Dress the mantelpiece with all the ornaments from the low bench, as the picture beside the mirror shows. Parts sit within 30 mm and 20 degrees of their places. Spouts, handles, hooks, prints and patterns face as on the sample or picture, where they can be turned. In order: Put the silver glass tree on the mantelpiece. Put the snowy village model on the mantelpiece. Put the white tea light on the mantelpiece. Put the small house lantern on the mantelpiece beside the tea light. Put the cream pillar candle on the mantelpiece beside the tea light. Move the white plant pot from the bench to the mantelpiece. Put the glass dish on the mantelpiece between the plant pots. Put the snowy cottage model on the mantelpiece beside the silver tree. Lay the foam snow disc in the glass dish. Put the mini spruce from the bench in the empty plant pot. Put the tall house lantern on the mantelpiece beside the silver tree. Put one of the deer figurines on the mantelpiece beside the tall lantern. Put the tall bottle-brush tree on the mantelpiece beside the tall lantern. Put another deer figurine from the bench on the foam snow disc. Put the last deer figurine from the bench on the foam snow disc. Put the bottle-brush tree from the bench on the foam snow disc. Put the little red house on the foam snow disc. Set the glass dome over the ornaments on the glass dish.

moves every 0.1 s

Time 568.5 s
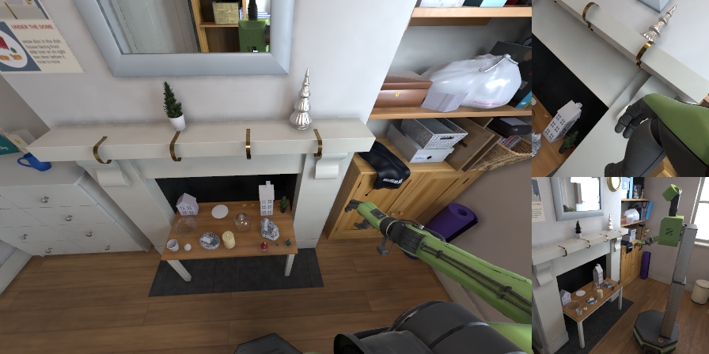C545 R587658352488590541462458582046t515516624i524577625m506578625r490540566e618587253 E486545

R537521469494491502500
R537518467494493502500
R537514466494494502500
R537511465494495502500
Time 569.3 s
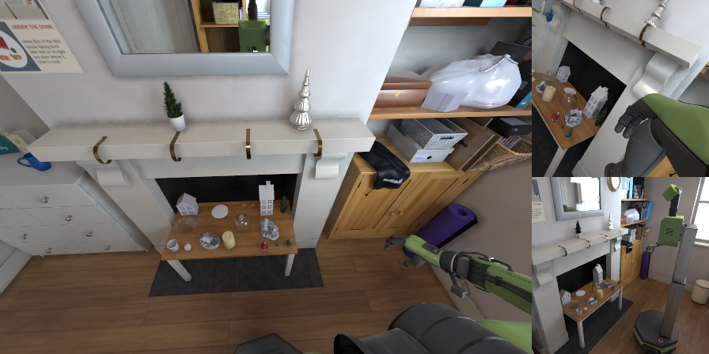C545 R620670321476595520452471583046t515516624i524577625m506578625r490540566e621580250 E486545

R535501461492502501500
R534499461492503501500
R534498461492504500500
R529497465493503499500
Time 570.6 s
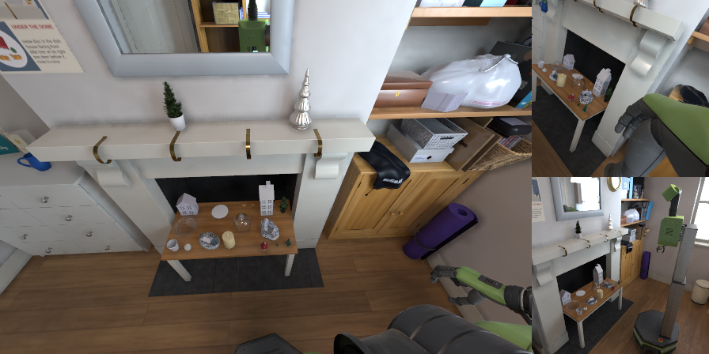C545 R642669295476597504459486590046t515516624i524577625m506578625r490540566e622578246 E486545

R500512500e500512501
R500515500e500515501
R500518500e500518501
R500520500e500520500
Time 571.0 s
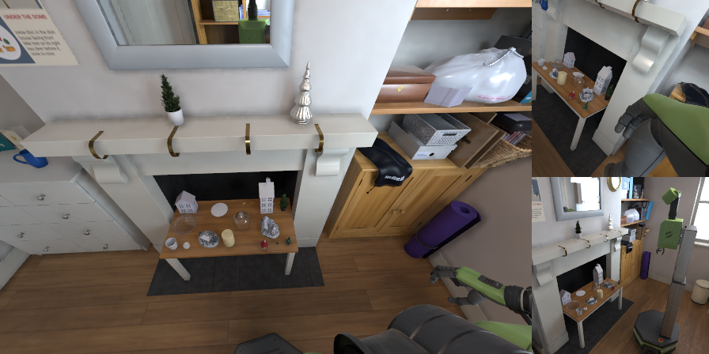C545 R642669295476597504459486590046t515516624i524577625m506578625r490540566e622578246 E486545

R500523500e500521499
R500526500e500522499
R500526500e500523499
R501524501e500522499
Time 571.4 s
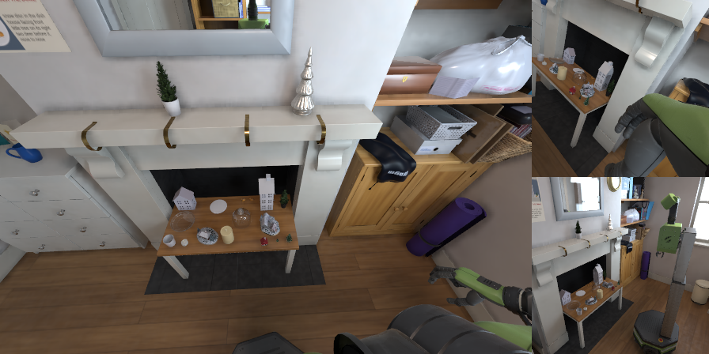C545 R642670295477597505460486590046t515516624i524577625m506578625r490540566e621578245 E486545

R501524501e500522500
R501523500e500521500
R501523500e500521500
R501523501e500521500
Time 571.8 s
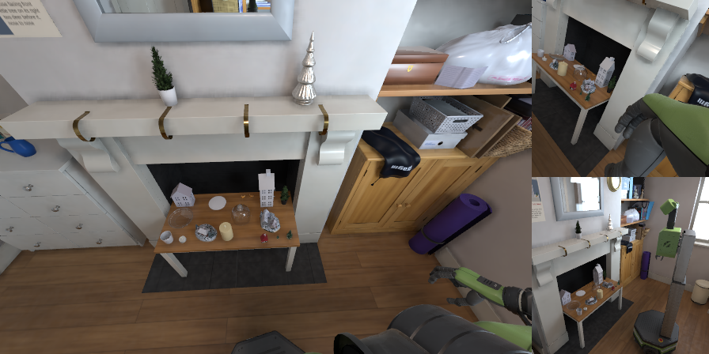C545 R642670295477597505460486590046t515516624i524577625m506578625r490540566e621578245 E486545

R501523501e500521500
R501523500e500521500
R501523500e500521500
R501524500e500521500
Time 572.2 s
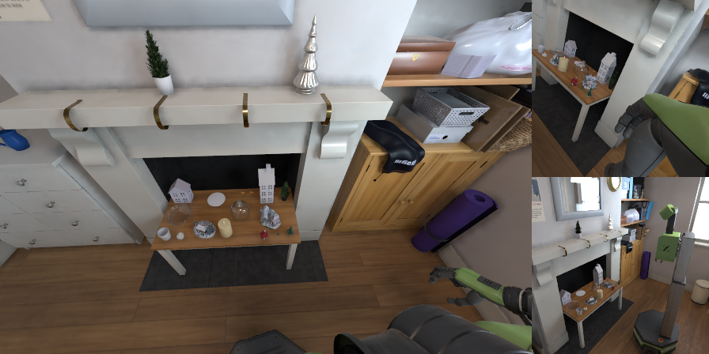C545 R642670295477597505460486590046t515516624i524577625m506578625r490540566e621578245 E486545

R500524501e500521500
R500524501e500522500
R501522500e500521500
R501522500e500521500
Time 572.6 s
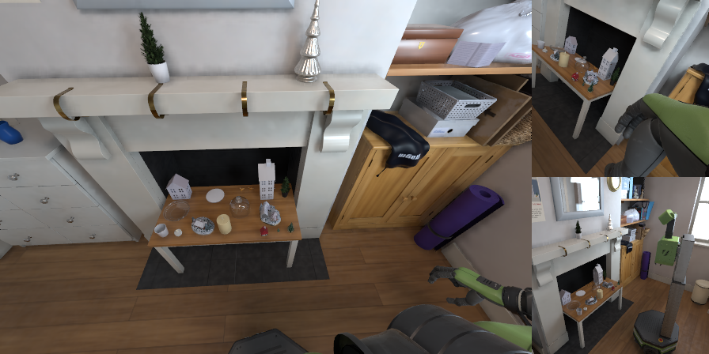C545 R642670295477597505460486590046t515516624i524577625m506578625r490540566e621578245 E486545

R501523500e500521500
R501524501e500521500
R501524501e500521500
R500523500e500521500
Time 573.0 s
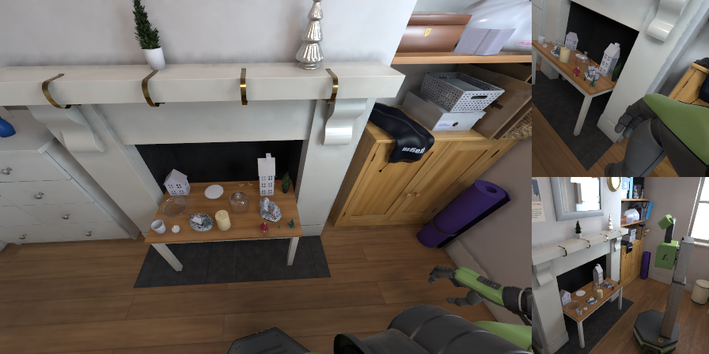C545 R642670295477597505460486590046t515516624i524577625m506578625r490540566e621578245 E486545

R500523500e500521500
R501523500e500521500
R501524501e500522500
R501523501e500521500
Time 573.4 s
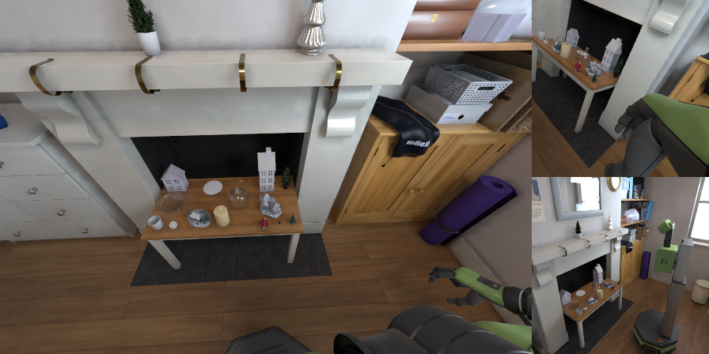C545 R642670295477597505460486590046t515516624i524577625m506578625r490540566e621578245 E486545

R501523500e500521500
R501523500e500521500
R501524500e500522500
R501524501e500521500
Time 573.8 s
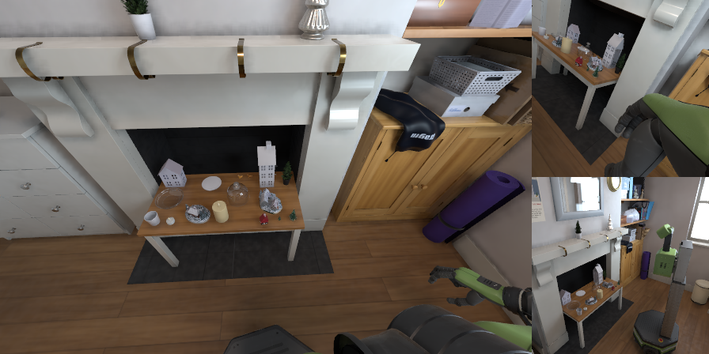C545 R642670295477597505460486590046t515516624i524577625m506578625r490540566e621578245 E486545

R500523501e500521500
R500523501e500521500
R501522500e500521500
R501520500e500520501
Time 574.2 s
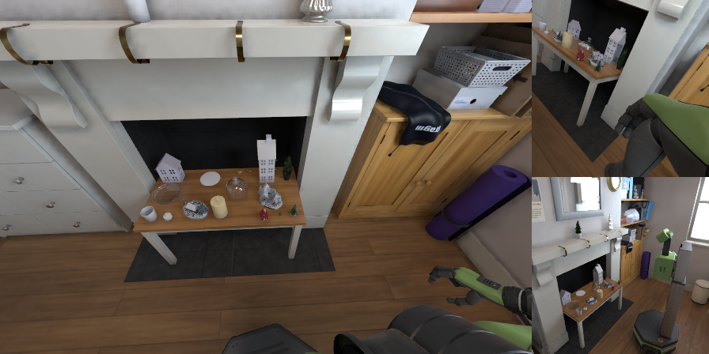C545 R642670295477597505460486590046t515516624i524577625m506578625r490540566e621578245 E486545

R501517500e501519502
R500514500e501516502
R500510500e500511501
R500506500e500506500
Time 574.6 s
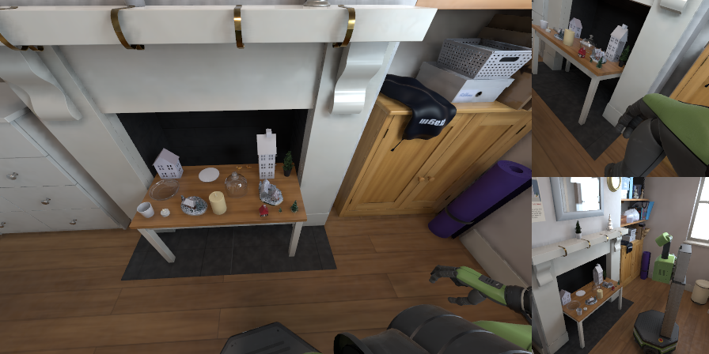C545 R642669295476597504459486590046t515516624i524577625m506578625r490540566e622578246 E486545

R499503500e500503500
R499501500e500501500
hold
hold
B500500501
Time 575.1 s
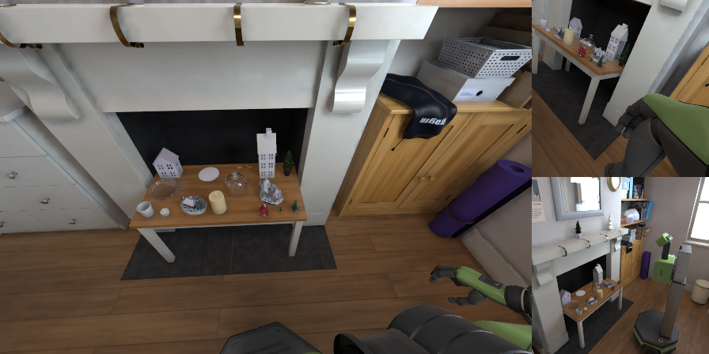C545 R642669295476597504459486590046t515516624i524577625m506578625r490540566e622578246 E486545

B502500507
B506500517
B510500529
R499500502 B514500539
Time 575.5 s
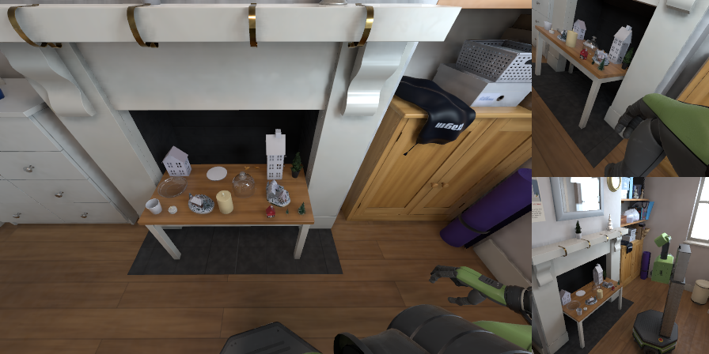C545 R642669295476597505459486590046t515516624i524577625m506578625r490540566e622578243 E486545

B517501549
R499500501 B520501557
B523501563
B525501568
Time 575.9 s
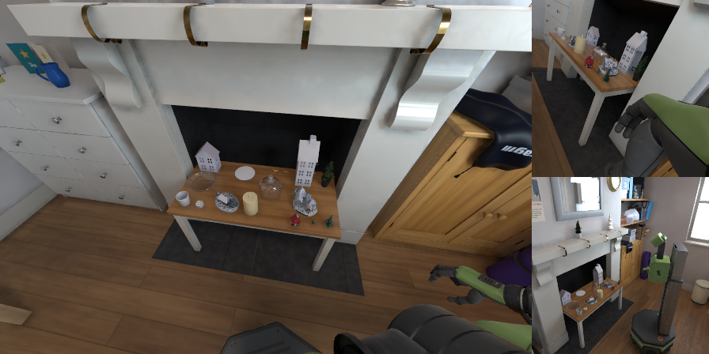C545 R642669295476597505459486590046t515516624i524577625m506578625r490540566e622578242 E486545

R499500501 B526502574
B527502578
R499499501500499500500 B528502578
B528502577
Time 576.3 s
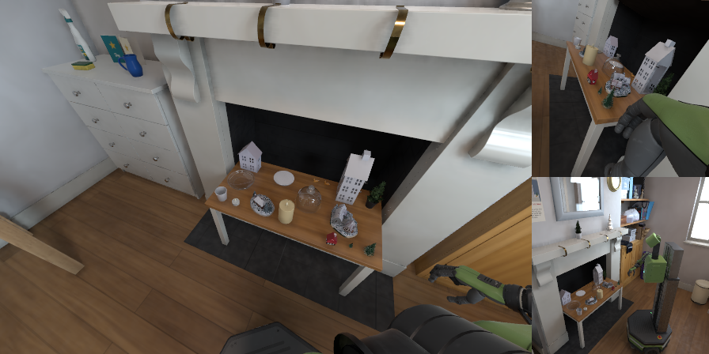C545 R642669295476597504459486590046t515516624i524577625m506578625r490540566e623578241 E486545

B527502577
B526502574
R500500499 B524502569
B522502562
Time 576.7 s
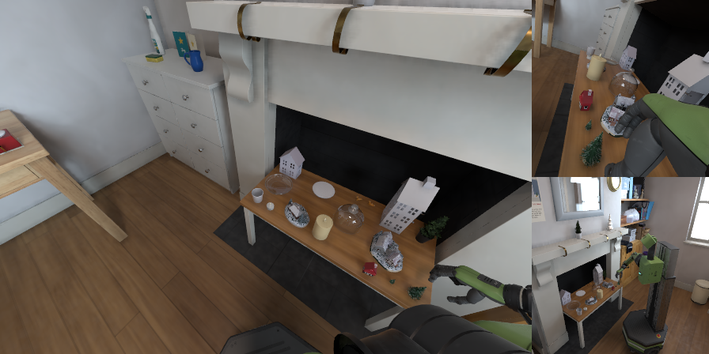C545 R642669295476597504458486590046t515516624i524577625m506578625r490540566e623577242 E486545

B520501555
R500500499500500500500 B518501547
B514501538
R501500499 B510501529
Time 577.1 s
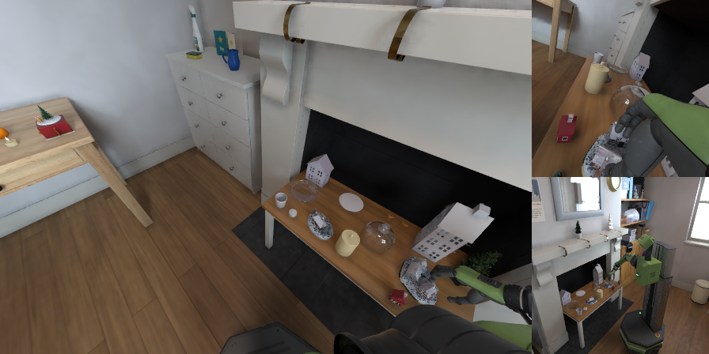C545 R642669295476597504459486590046t515516624i524577625m506578625r490540566e622577244 E486545

B506501518
B503501508
R501500499
hold
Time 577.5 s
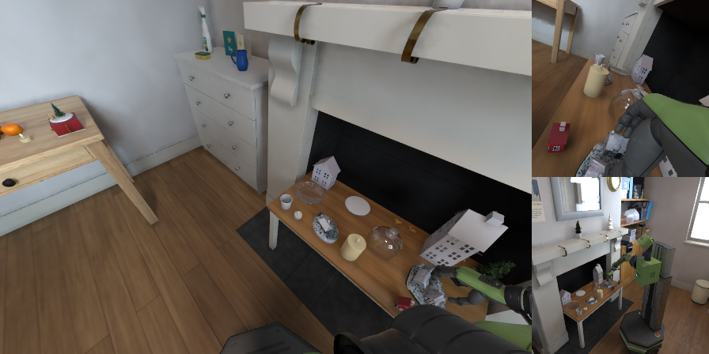C545 R642669295476597504459486590046t515516624i524577625m506578625r490540566e622577246 E486545

R500500500
hold
hold
R506500492500502500500 B500500500
R510503486500504500500
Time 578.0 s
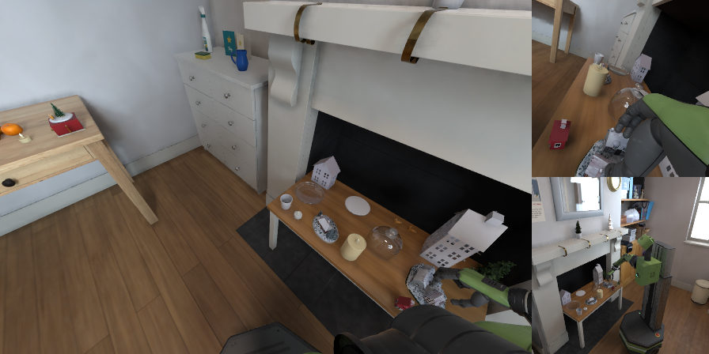C545 R644669292477597505460486591046t515516624i524577625m506578625r490540566e622578245 E486545

R506514490501505496500
R500524498501505492500
R497526501501504491500
R498523501502504492500
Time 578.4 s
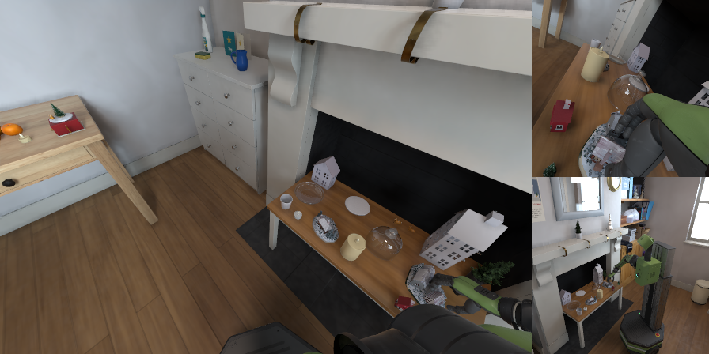C545 R645679291487599508465488593046t515516624i524577625m506578625r490540566e620582241 E486545

R499518501502503494500
R499513501502502495500
R499510501501502496500
R499508501501502497500
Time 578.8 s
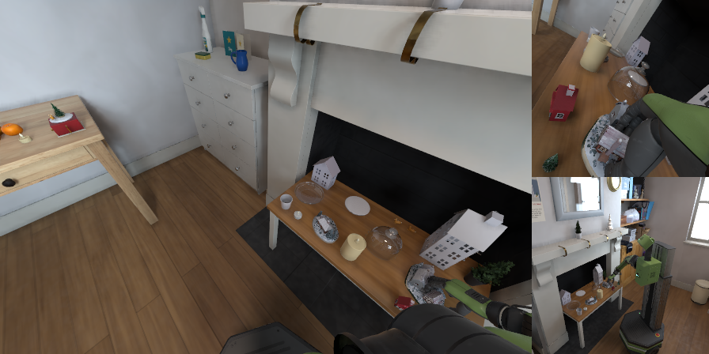C545 R645684292495599511468488594045t515516624i524577625m506576625r490540566e619586239 E486545

R498505501
Rm500501501
hold
R499500500t500504500i500496500
Rt500505500i500495500m500501500
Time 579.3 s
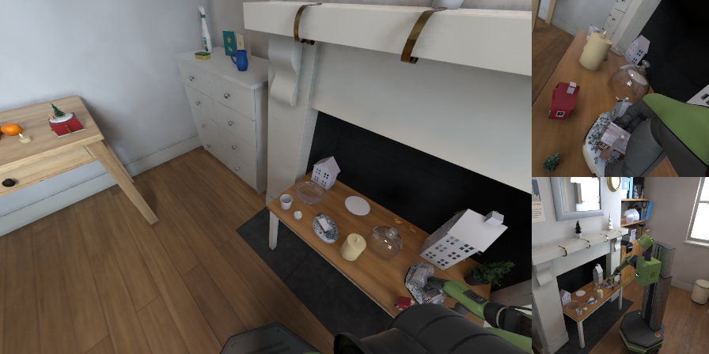C545 R645685292495599511469488594044t515517624i524576625m506577626r490540566e618587239 E486545

Rt500505500i500498500
Rt500504500i500501500
Rt500504500
Rt500504500
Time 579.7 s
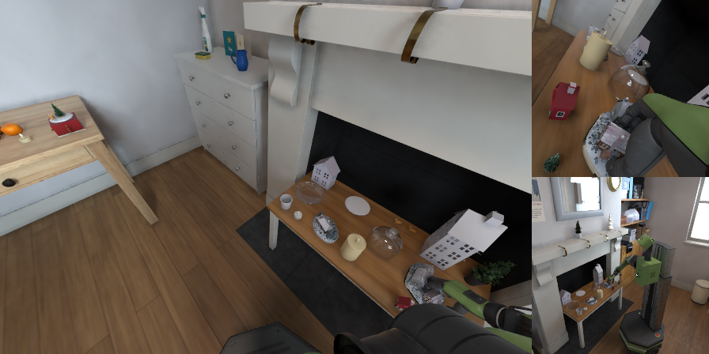C545 R644685292495599511469488594039t515523624i524576626m506577625r490540566e618587238 E486545

Rt500504500
Rt500504500
Rt500504500
Rt500504500
Rt500504500
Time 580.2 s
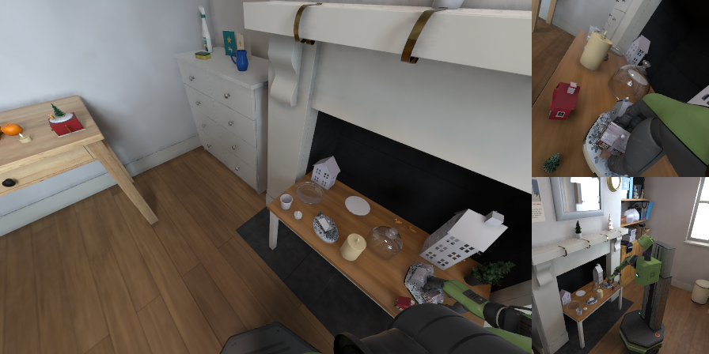C545 R644685292495599511469488594034t515528625i524577626m506578626r490540566e618587239 E486545

Rt500504500
Rt500505500
hold
Rt500507499
Rt500507499
Rt500507499
Rt500507499i500499500
Rt500508499
Rt500508499
Rt500509499
Rt500509499
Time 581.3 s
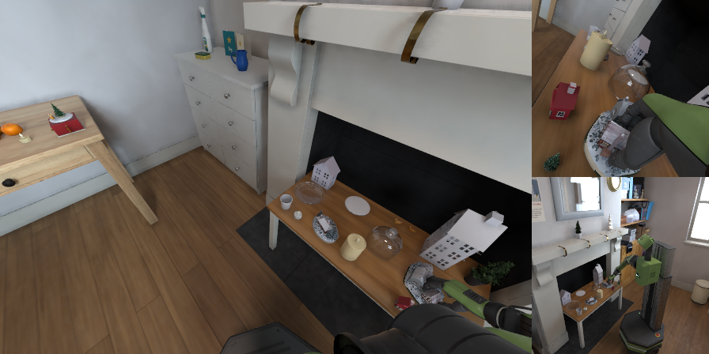C545 R645685292495599511469488594032t515532626i524579626m506580626r490540566e618586239 E486545

Rt500506498
Rt501512496i499495499m500495499r500500499
Rr500500498
Rr500500497
hold
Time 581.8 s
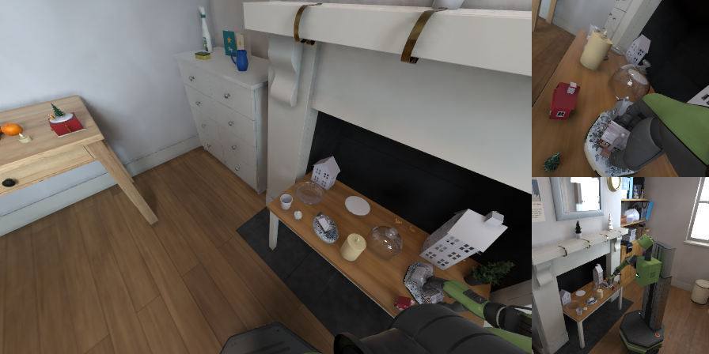C545 R645685292496599511469489594031t515533625i524579625m506580626r490540564e618586239 E486545

hold
R500497500500498500500
R502493500500496500500
R503489500500495500500
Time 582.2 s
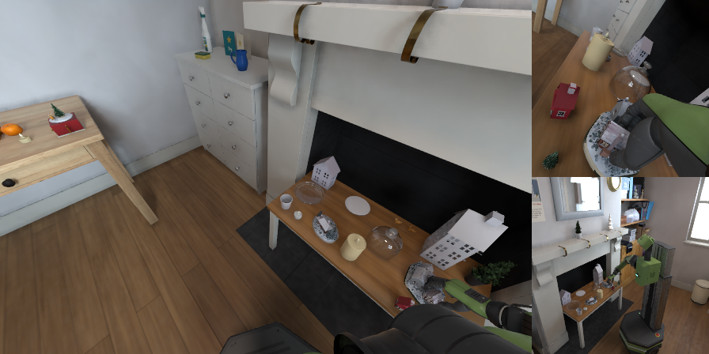C545 R645683291495599510465489593030t515534625i524579625m506580626r490540563e618585239 E486545

R503485500501493501500t501513496i500494499m500494498r500501499
R504479498502491502500
R506476495503489503500t501515495i500492499m500493498r500500499
R506474490505490504500
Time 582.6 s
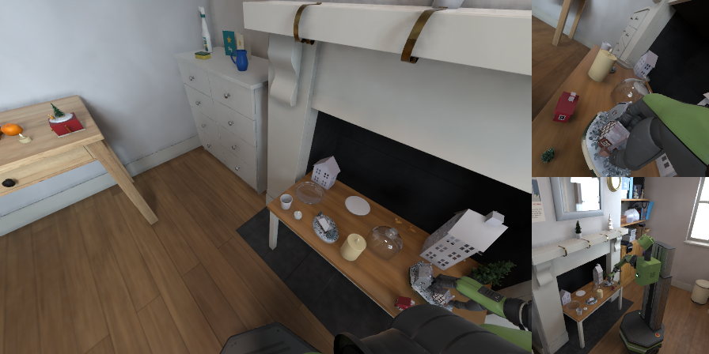C545 R647675290491599511453486587031t515534625i524579625m506580625r490541562e620581242 E486545

R505474483507491506500t501518494i499491499m500491498r500500499
R503475478508492508500
R502475475508493508500t502518494i499489499r500501499
R501477472508493507500t501509496m500496499r500500499
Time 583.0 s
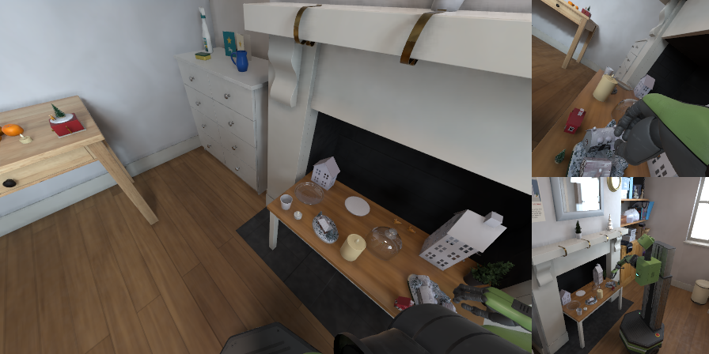C545 R648664281479596521445471578004t516551619i523569624m506571624r490541561e619584241 E486545

R499478467508493507500t501506498i500496499m500496499r500500499
R496483465507494506500t499488506i501498501m500498502r500499505
R497491479t498487506m500499502
R498498494501499501500t499491504i500498501m500498501
